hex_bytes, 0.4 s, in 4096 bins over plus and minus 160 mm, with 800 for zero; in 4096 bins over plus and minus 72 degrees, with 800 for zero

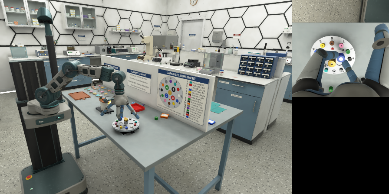R -155 482 985, 0 100 0, 9 0 100, 20, tips 0 -19 157, 120 0 141, 0 19 157, -112 0 148. Base. Camera 1407, 1 33 94, 100 -2 0

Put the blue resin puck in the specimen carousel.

7FE7D688E8028067FFF7E800800800800800800800800800800800800800800800
